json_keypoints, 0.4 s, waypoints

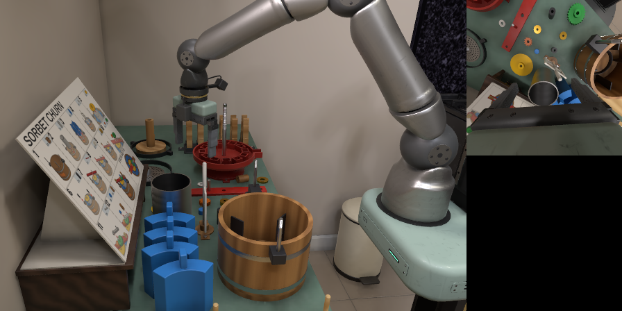R 548 -186 240, 0 0 -100, -64 77 1, 110. Base. Camera 596 734 632, -14 -90 -41, -99 14 3
{"arm": {"points": [548.6, -186.9, 360.0, 590.1, -236.2, 239.6, 506.4, -136.7, 240.3]}, "base": [0.0, 0.0, 0.000]}

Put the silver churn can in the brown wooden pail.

{"arm": {"points": [608.6, -146.9, 337.1, 654.2, -192.9, 216.9, 562.3, -100.9, 217.2]}, "base": [0.0, 0.2, 0.000]}
